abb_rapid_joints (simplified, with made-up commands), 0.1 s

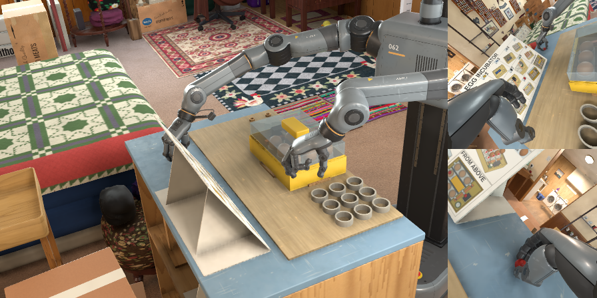R joints 63 63 -87 33 -51 35 146, 718 -507 797, 2 -7 -100, 100 2 2, 14, tips 17 31 123, 25 61 124, 6 62 125, -13 40 60. L joints 95 49 -85 77 113 -50 -14, 696 53 973, 0 0 -100, -56 83 0, 51, tips 17 -13 124, 27 -80 124, 6 -80 125, -13 -40 67. Torso joints 562. Base. Camera 1527 763 1704, -54 -67 -51, -75 66 -9
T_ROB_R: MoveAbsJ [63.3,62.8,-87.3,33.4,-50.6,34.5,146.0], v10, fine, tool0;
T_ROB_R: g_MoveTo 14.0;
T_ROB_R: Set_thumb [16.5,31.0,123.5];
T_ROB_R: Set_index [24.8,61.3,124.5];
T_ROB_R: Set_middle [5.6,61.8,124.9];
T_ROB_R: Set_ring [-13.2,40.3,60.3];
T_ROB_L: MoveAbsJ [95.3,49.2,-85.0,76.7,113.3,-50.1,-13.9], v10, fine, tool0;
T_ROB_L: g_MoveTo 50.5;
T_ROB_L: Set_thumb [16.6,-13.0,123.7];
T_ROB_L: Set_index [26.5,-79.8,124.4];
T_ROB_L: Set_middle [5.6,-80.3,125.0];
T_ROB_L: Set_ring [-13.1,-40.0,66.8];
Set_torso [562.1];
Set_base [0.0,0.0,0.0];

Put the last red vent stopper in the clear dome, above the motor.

T_ROB_R: MoveAbsJ [64.8,65.3,-88.1,36.5,-52.1,35.0,148.3], v150, fine, tool0;
T_ROB_R: g_MoveTo 0.0;
T_ROB_R: Set_thumb [17.4,41.4,120.4];
T_ROB_R: Set_index [23.8,55.7,122.8];
T_ROB_R: Set_middle [5.6,55.9,122.8];
T_ROB_R: Set_ring [-13.2,40.3,58.0];
T_ROB_L: MoveAbsJ [95.4,49.3,-85.0,76.8,113.3,-50.0,-13.8], v10, fine, tool0;
T_ROB_L: g_MoveTo 50.2;
T_ROB_L: Set_thumb [16.8,-12.7,123.7];
T_ROB_L: Set_index [26.4,-79.5,124.5];
T_ROB_L: Set_ring [-13.1,-40.0,66.9];
